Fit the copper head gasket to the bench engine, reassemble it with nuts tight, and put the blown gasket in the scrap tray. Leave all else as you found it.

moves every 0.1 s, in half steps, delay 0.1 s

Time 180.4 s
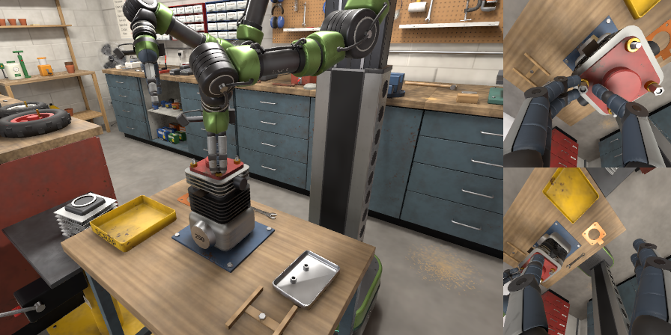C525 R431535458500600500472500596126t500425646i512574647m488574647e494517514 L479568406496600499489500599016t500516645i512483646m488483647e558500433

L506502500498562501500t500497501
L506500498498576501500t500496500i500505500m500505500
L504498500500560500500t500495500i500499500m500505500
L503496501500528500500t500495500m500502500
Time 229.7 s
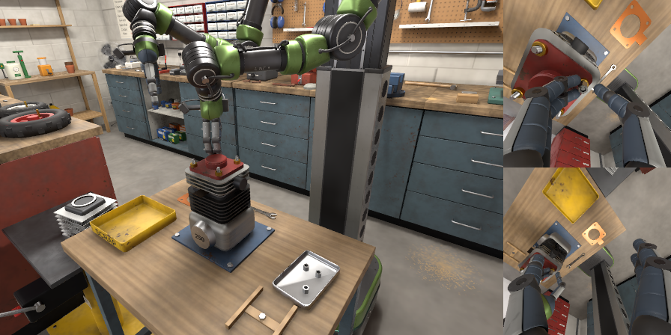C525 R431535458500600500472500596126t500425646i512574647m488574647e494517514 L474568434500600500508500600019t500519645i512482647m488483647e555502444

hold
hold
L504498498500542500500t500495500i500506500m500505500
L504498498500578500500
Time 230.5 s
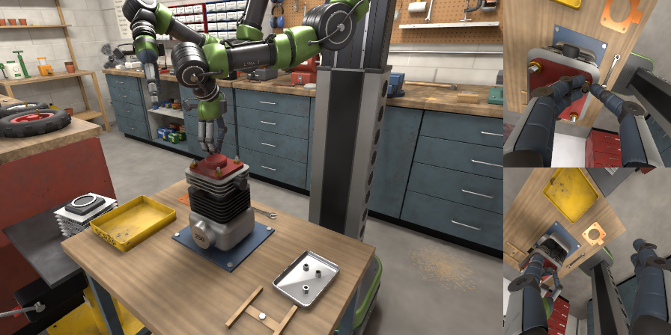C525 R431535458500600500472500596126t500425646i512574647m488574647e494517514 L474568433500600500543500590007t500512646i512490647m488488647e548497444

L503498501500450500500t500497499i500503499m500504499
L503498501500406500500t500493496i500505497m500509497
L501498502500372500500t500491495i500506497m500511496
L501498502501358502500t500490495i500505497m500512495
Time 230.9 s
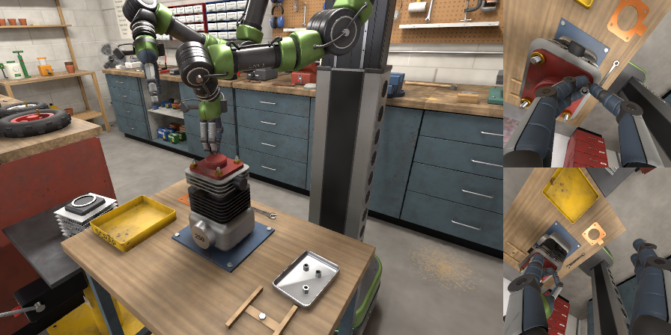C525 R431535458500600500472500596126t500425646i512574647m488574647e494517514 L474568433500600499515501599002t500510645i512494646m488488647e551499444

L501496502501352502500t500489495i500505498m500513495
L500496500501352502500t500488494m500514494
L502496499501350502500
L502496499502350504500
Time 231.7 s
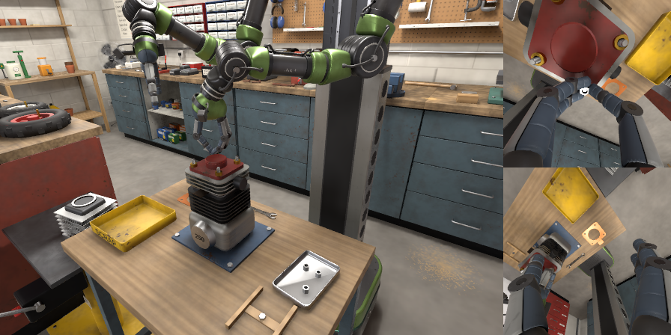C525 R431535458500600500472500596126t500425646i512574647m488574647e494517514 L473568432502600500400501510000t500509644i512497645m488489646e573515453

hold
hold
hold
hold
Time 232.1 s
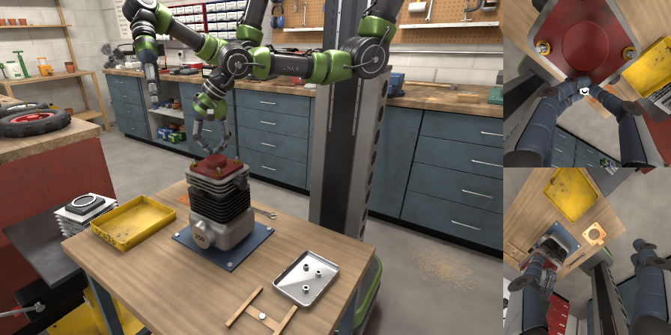C525 R431535458500600500472500596126t500425646i512574647m488574647e494517514 L473568432500600500400500494000t500509644i512497645m488489646e575516455

L503496503501502502500t500494498i500501500m500507498
L503496503500506500500t500501500i500501500m500501500
L503498503500518500500t500502500i500499500m500499500
L502498506500534500500t500502500i500497500m500497500
L502498506500568500500t500503500i500495500m500496500
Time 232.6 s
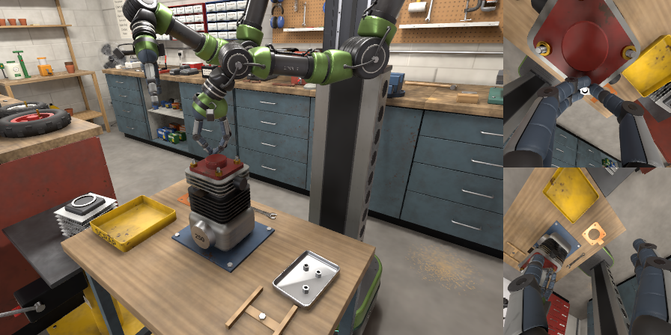C525 R431535458500600500472500596126t500425646i512574647m488574647e494517514 L473568432500600500400500497002t500512645i512497645m488488647e575515455

L501498508500602500500t500506500i500488501m500494500
L501498508500626500500t500507500i500485501
L503496507501636502500t500504500i500485501m500498499
L504496505503640501500i500490501
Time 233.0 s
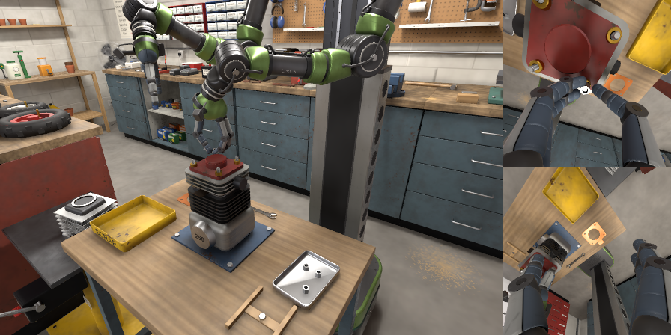C525 R431535458500600500472500596126t500425646i512574647m488574647e494517514 L474569433501600499410502543015t500517645i512488645m488483647e572514452

L505496502503640501500t500500501i500498501m500501500
L504498500503640501500i500500501
L504498500503632501500
L504498500502596499500i500500501
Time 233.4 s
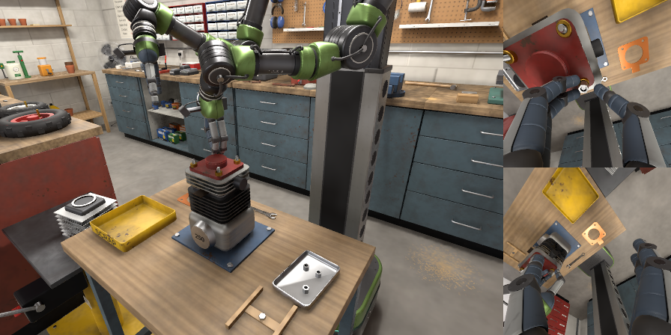C525 R431535458500600500472500596126t500425646i512574647m488574647e494517514 L474568434500600499466501594019t500519646i512481646m488483646e562507446

L505496502502554499500i500501500
Lm500499500
hold
Li500501500
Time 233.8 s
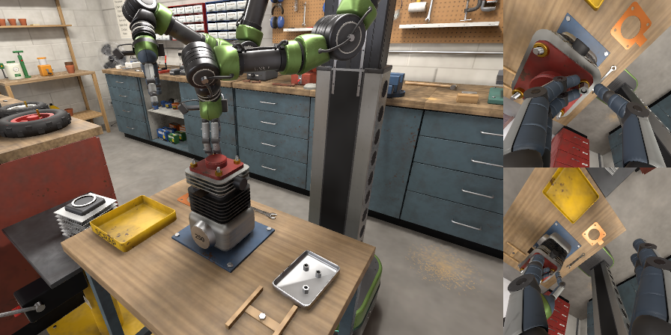C525 R431535458500600500472500596126t500425646i512574647m488574647e494517514 L474568434500600500508500600019t500519646i512482647m488483647e555502444

hold
L502498499500522500500t500494500i500505500m500505500
L503498497498562501500i500505500
L504498498500578500500t500494500i500505500m500505500
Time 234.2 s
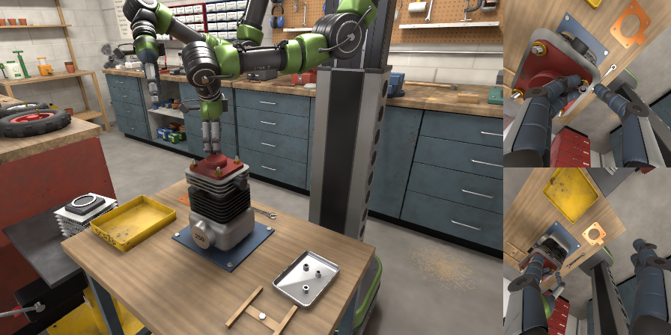C525 R431535458500600500472500596126t500425646i512574647m488574647e494517514 L474568434500600500510500600017t500517646i512483647m488483647e554502444

L504498500500562500500t500494500i500505500m500505500
Lt500494500i500505500m500501500
L504496500500506500500t500499500i500505500
L504498500500472500500i500503500
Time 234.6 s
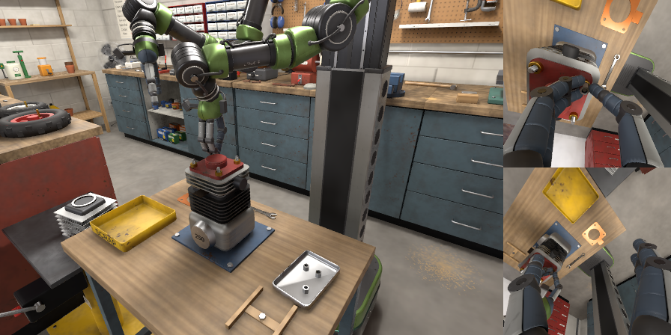C525 R431535458500600500472500596126t500425646i512574647m488574647e494517514 L474568433500600500543500590006t500511646i512489647m488487647e548497444

L503498501500426500500t500493497i500504498m500507498
L501498502500386500500t500488495i500506497m500510497
L501498502500362500500t500487494i500507496m500511496
L501496502501356502500t500487494i500507497m500510496
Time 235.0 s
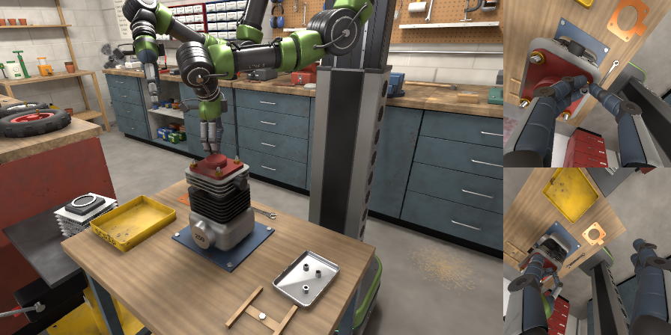C525 R431535458500600500472500596126t500425646i512574647m488574647e494517514 L474568433500600499515501599002t500509646i512492646m488488647e553501444

L500496500501354502500t500486493i500508496m500511495
L500496500501352502500m500512495
L502496499501352502500i500507497
L504496498502352504500
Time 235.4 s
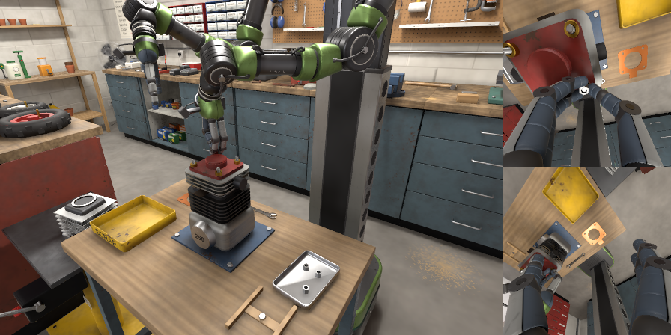C525 R431535458500600500472500596126t500425646i512574647m488574647e494517514 L473568433501600499438501579001t500508645i512492646m488488647e566510448

L504496498500352504500
L504494498500376504500
L503494501500422504500
hold
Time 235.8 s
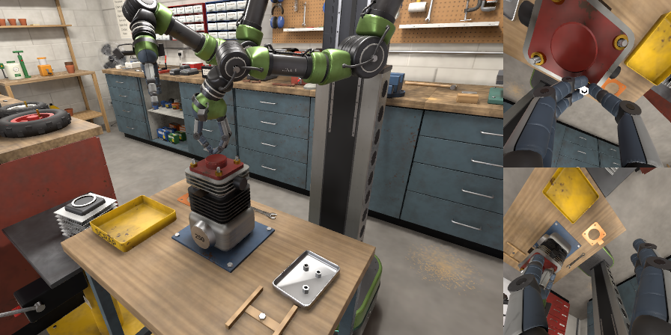C525 R431535458500600500472500596126t500425646i512574647m488574647e494517514 L473568432501600500400501509001t500509645i512493646m488489647e574515454

L503496503
hold
hold
L503496503500502500500t500490495i500505498m500510496
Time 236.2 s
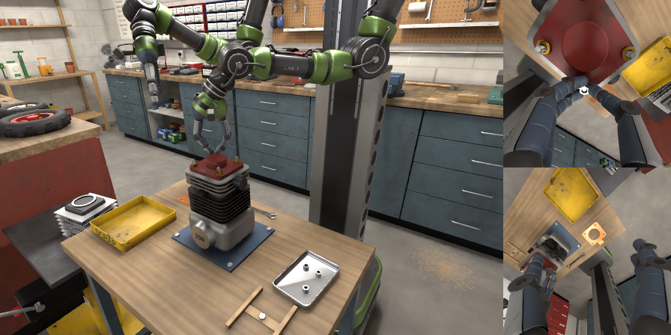C525 R431535458500600500472500596126t500425646i512574647m488574647e494517514 L473568432500600500400500494001t500509645i512492646m488488647e575516455

L504498505500506500500t500496499i500502500m500503499
L504498505500518500500t500501500i500499500m500499500
L504498505500536500500t500502500i500498500m500498500
L504498505499570498500t500503500i500497500m500496500
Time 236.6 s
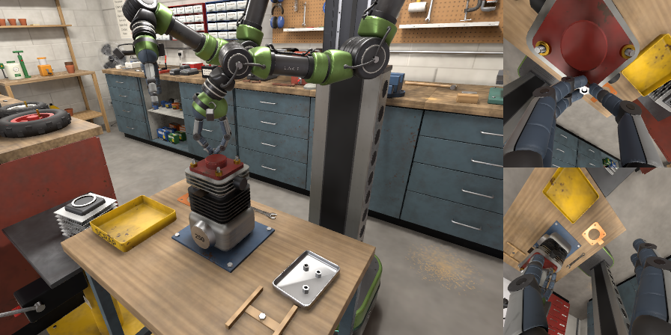C525 R431535458500600500472500596126t500425646i512574647m488574647e494517514 L473568432500600500400500499004t500511646i512491646m488488647e575516455

L502498506499602498500t500504500i500496500m500495500
L502498506500626500500t500507500i500493500m500495500
L502498504501636502500t500507499i500492500m500497500
L503498503501640502500t500504500
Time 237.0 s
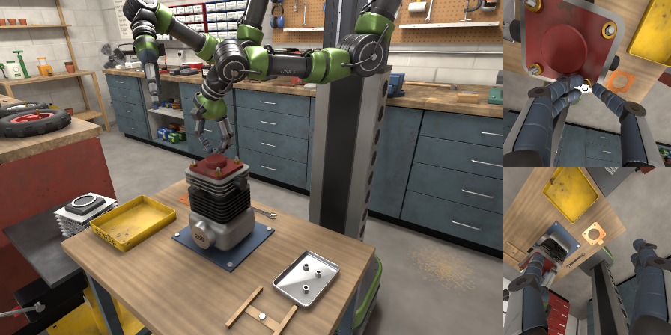C525 R431535458500600500472500596126t500425646i512574647m488574647e494517514 L474568433501600499414501551016t500517646i512485646m488483647e572514452

L503498503501640502500t500501500i500498500
L505498502500640500500
L507498501502634499500
L505496502502596499500
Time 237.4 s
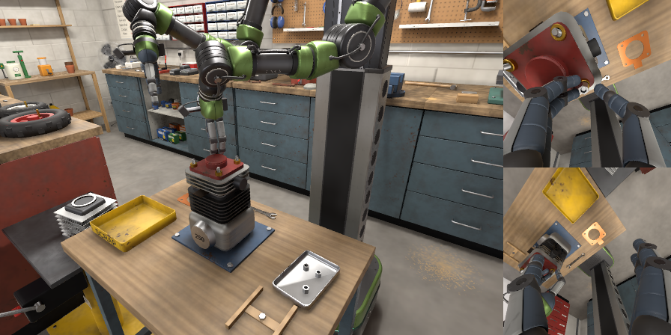C525 R431535458500600500472500596126t500425646i512574647m488574647e494517514 L474568434500600499475501597020t500519646i512482646m488482647e562507447

L505496502502554499500i500500501
L505496502502520499500
Li500501500
hold
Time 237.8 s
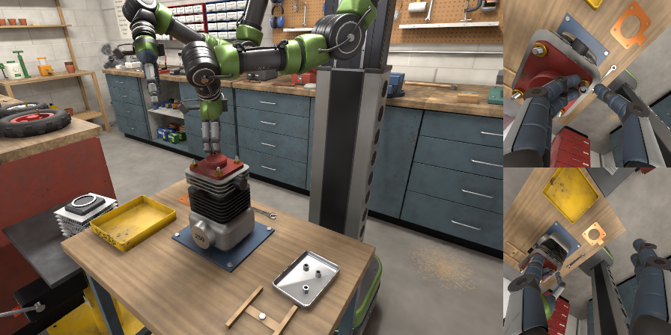C525 R431535458500600500472500596126t500425646i512574647m488574647e494517514 L474568434500600500508500600020t500519646i512482647m488482647e555502444

L502498499
hold
hold
L502498499498542501500t500495500i500505500m500506500
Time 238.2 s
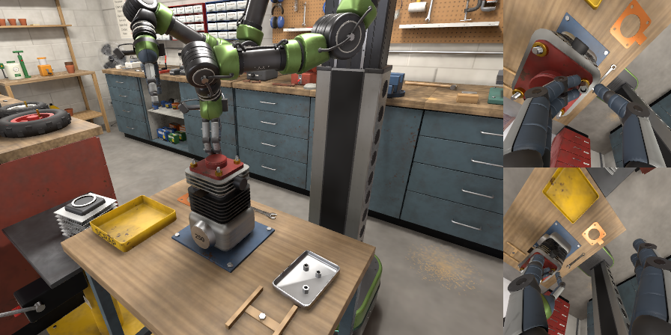C525 R431535458500600500472500596126t500425646i512574647m488574647e494517514 L474568434500600500508500600019t500519646i512483647m488482647e554502444

L504498498498576501500
L506498500500576500500t500494500i500505500m500506500
Lt500494500i500505500m500506500
L504498500t500494500i500505500m500501499
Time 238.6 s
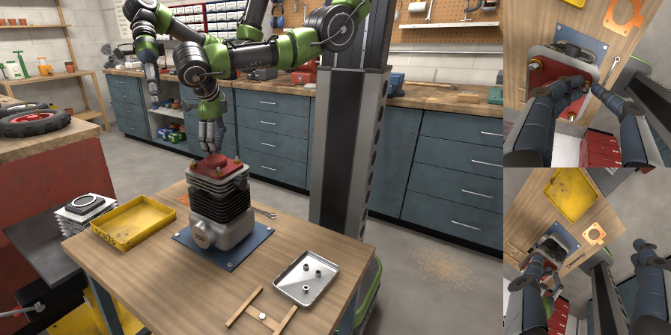C525 R431535458500600500472500596126t500425646i512574647m488574647e494517514 L474568433500600500540501592009t500513646i512488647m488487647e549498444

L503498501500492500500t500494500i500505500
L503498501500450500500t500499500i500506500
L501498502500406500500t500496498i500502499m500504499
L500498500500372500500t500491495i500505497m500509497
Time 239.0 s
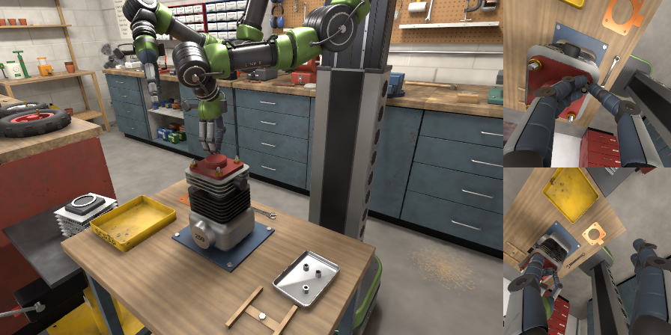C525 R431535458500600500472500596126t500425646i512574647m488574647e494517514 L474568433500600499531500595004t500510646i512492647m488487647e549497444

L498498501501358502500t500486493i500507496m500512496
L500496500501354502500t500485493i500509496m500513495
L500496500501352502500i500507497
L502496499501352502500
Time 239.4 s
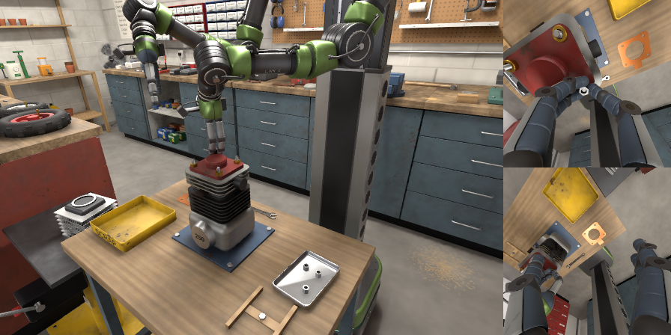C525 R431535458500600500472500596126t500425646i512574647m488574647e494517514 L473568433501600499455501590001t500509645i512494646m488488647e561507446

L502496499502352504500
L504496498500352504500
L504496498500360504500
L504496500500400504500
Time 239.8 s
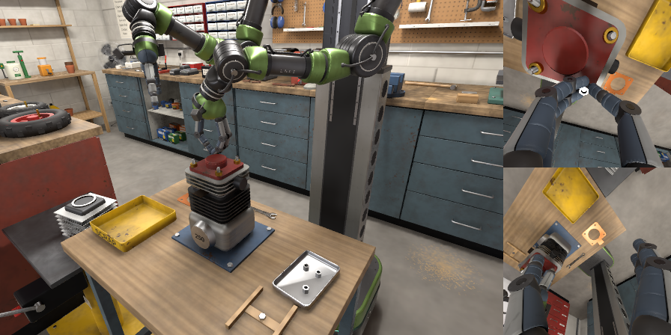C525 R431535458500600500472500596126t500425646i512574647m488574647e494517514 L473568432501600500404501527000t500509645i512494646m488488647e572514452

L503496503500444504500
hold
hold
hold
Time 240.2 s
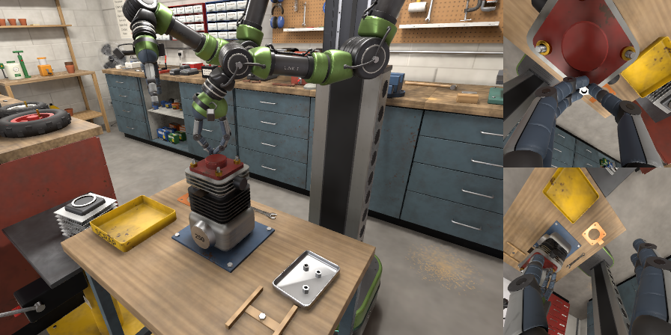C525 R431535458500600500472500596126t500425646i512574647m488574647e494517514 L473568432499600500400499493001t500509645i512494646m488488647e575516455

hold
L504496505500504500500t500493497i500503499m500507497
L504498505500508500500t500501500i500501500m500501500
L504498505500520500500t500502500i500498500m500498500
L502498506499536498500t500503500i500497500m500497500
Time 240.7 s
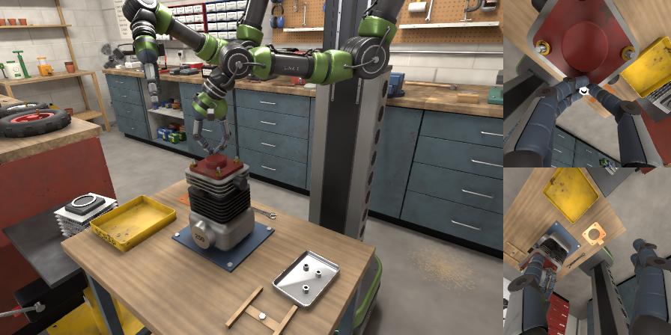C525 R431535458500600500472500596126t500425646i512574647m488574647e494517514 L473568432499600500400499494002t500510646i512494646m488488647e575516455

L502498506499570498500t500503500i500496500m500496500
L502500506499602498500t500507500i500491500m500493500
L502500506500626500500i500491500m500497500
L502500506500636500500i500491500
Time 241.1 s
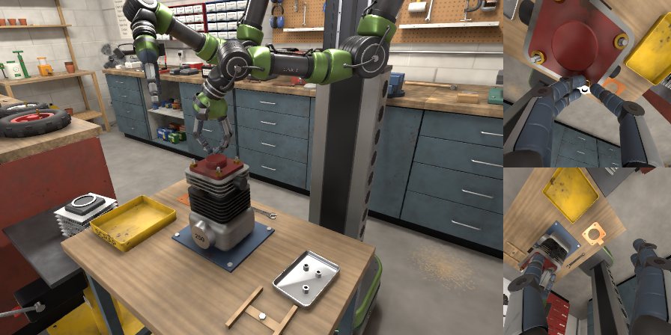C525 R431535458500600500472500596126t500425646i512574647m488574647e494517514 L473568433501600499403501525011t500514646i512488646m488483647e573515453

L503496503501640502500i500496501
L505496502503640501500i500500501
L506496500502640499500
L507498501502634499500
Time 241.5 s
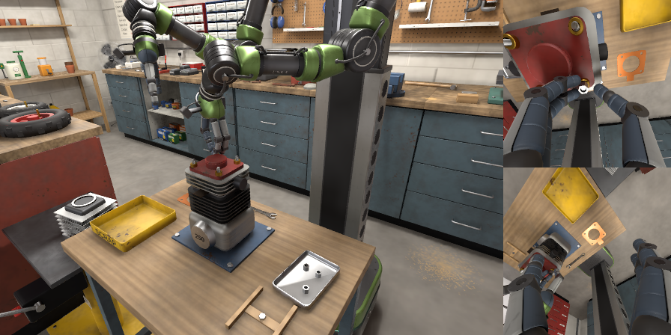C525 R431535458500600500472500596126t500425646i512574647m488574647e494517514 L474568434500600499448501585019t500518646i512483646m488482647e565509448

L505496502502596499500
L503496503502554499500
L503496503
hold
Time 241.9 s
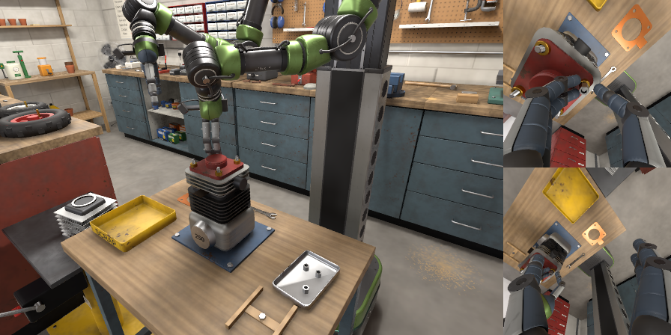C525 R431535458500600500472500596126t500425646i512574647m488574647e494517514 L474568434500600500506500600019t500518646i512482647m488482647e555502444

L504498500
hold
L504500498500522500500t500494500i500506500m500506500
L504498498498562501500
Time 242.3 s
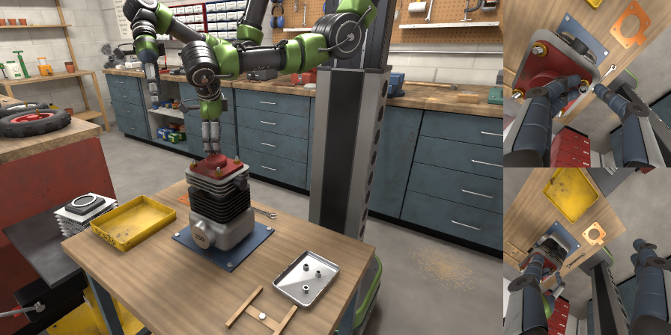C525 R431535458500600500472500596126t500425646i512574647m488574647e494517514 L474568434500600500508500600019t500518646i512482647m488482647e554502444

L506498498500578500500t500494499i500507499m500507499
L504496500500562500500t500494499i500507499m500507499
L504498500502530499500t500495500i500506500m500501500
L504496500500506500500t500500501i500505500
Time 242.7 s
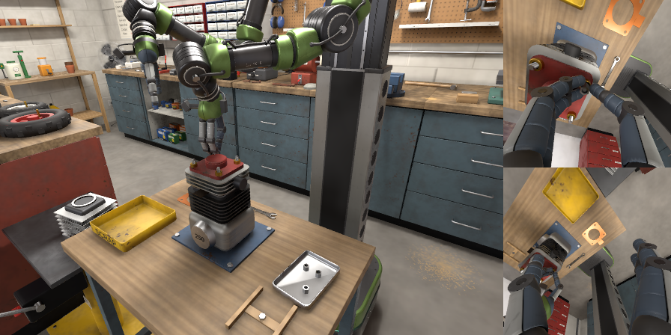C525 R431535458500600500472500596126t500425646i512574647m488574647e494517514 L474568433500600500540500592005t500512645i512490647m488488647e549497444

L504498500500472500500t500498499i500501499m500504499
L503498501498426501500t500493497i500504498m500509497
L501500502500386500500t500490495i500506497m500511496
L499498503501362502500m500509496
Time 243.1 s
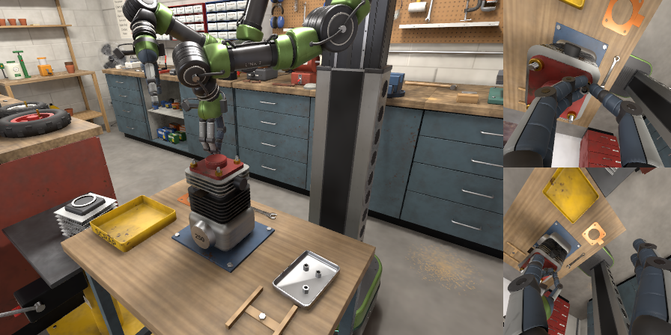C525 R431535458500600500472500596126t500425646i512574647m488574647e494517514 L474568433500600499531501595003t500511646i512493646m488489647e550498444

L499498503501356502500t500489495i500506497m500510496
L501496502501354502500t500488494i500506497m500511495
L500496500503354501500t500488494i500507497m500513495
L500496500502352504500
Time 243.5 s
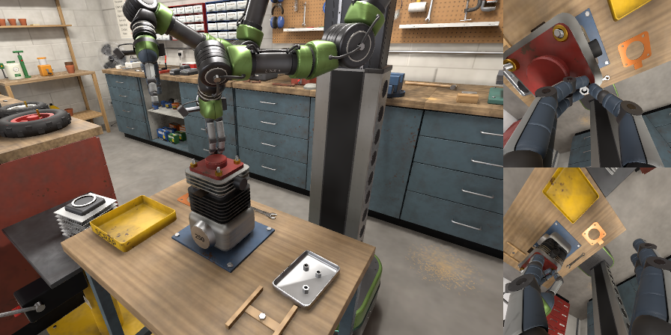C525 R431535458500600500472500596126t500425646i512574647m488574647e494517514 L474568433501600499455502589001t500510645i512494646m488489647e563508447

L502496499502352504500
L504496498500352504500
L504496498500378504500
L503496501500422504500
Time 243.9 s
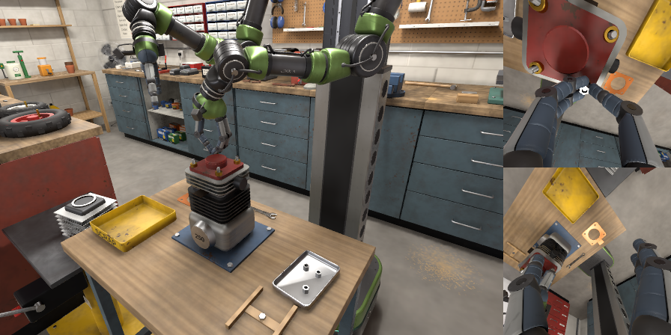C525 R431535458500600500472500596126t500425646i512574647m488574647e494517514 L473568433501600500404501527000t500510645i512494646m488490647e573514453

L503496501499464503500
hold
hold
hold
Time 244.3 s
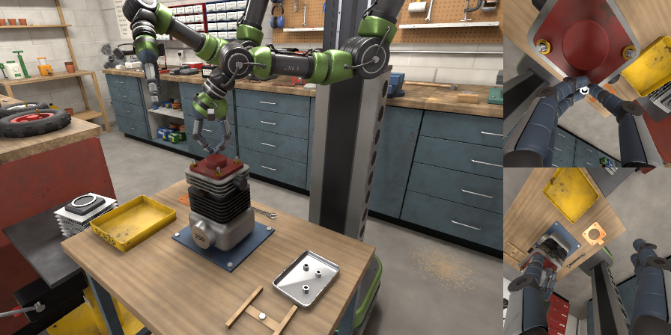C525 R431535458500600500472500596126t500425646i512574647m488574647e494517514 L473568432499600501400499493000t500510645i512494646m488491647e575516455

hold
L503498503498504501500t500490496i500505498m500509496
L503498503498508501500t500496498i500502499m500503498
L503498503500520500500t500501500i500499500m500499500
